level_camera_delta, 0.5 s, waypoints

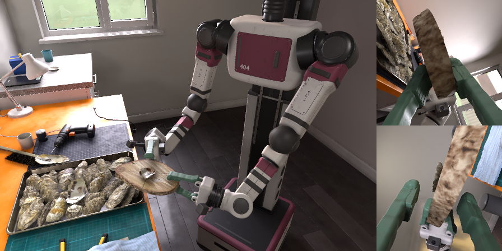R -127 547 666, 5 -19 -98, 1 98 -19, 48. L -53 547 586, -94 -17 30, 16 -99 -5, 19. Camera 1337, 0 52 86, 100 1 0

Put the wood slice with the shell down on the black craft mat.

R501499495501500500453 L501498501500500501482
